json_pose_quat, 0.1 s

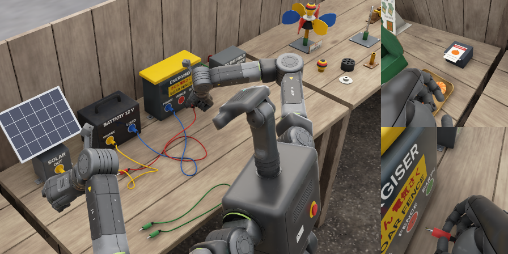R 547 -422 42, 49 18 -85, -25 -91 -34, 1, tips 19 35 106, 19 56 108, 6 46 63, -10 43 56, -22 42 51. L 469 337 288, 21 -37 -90, -77 -64 8, 12, tips 17 -28 106, 17 -66 108, 6 -43 74, -10 -40 66, -21 -39 59. Base. Camera -245 975 1236, 38 -68 -63, -87 -49 0
{"right": {"position": [0.547, -0.422, 0.042], "rotation": [0.139, -0.948, 0.167, -0.235], "gripper": 0.001, "thumb": [0.019, 0.035, 0.106], "index": [0.019, 0.056, 0.108], "middle": [0.006, 0.046, 0.063], "ring": [-0.010, 0.043, 0.056], "little": [-0.022, 0.042, 0.051]}, "left": {"position": [0.469, 0.337, 0.288], "rotation": [0.128, 0.887, -0.407, 0.177], "gripper": 0.012, "thumb": [0.017, -0.028, 0.106], "index": [0.017, -0.066, 0.108], "middle": [0.006, -0.043, 0.074], "ring": [-0.010, -0.040, 0.066], "little": [-0.021, -0.039, 0.059]}, "base": [0.000, 0.000, 0.000]}

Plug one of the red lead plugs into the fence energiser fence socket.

{"right": {"position": [0.549, -0.424, 0.041], "rotation": [0.138, -0.947, 0.167, -0.238], "gripper": 0.000, "thumb": [0.019, 0.042, 0.102], "index": [0.020, 0.049, 0.104], "middle": [0.006, 0.046, 0.062], "ring": [-0.010, 0.042, 0.056], "little": [-0.021, 0.041, 0.051]}, "left": {"position": [0.468, 0.337, 0.288], "rotation": [0.127, 0.887, -0.407, 0.178], "thumb": [0.018, -0.027, 0.107], "middle": [0.006, -0.043, 0.073]}}
